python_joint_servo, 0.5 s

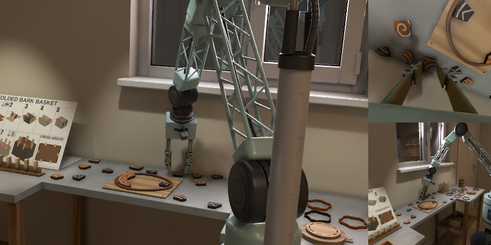R joints 56 37 112 -21 12 -148, 466 -692 37, 13 -32 -94, 93 36 0, 54. Torso joints 17. Base. Camera -64 946 586, 29 -93 -21, -95 -31 5
arm.servo_j([0.979, 0.645, 1.961, -0.362, 0.207, -2.576])
arm.gripper.move(0.054)
torso.move(0.017)
base.move(0.000, 0.000, 0.000)

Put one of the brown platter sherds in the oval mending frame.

arm.servo_j([0.979, 0.652, 1.964, -0.380, 0.198, -2.557])
arm.gripper.move(0.038)
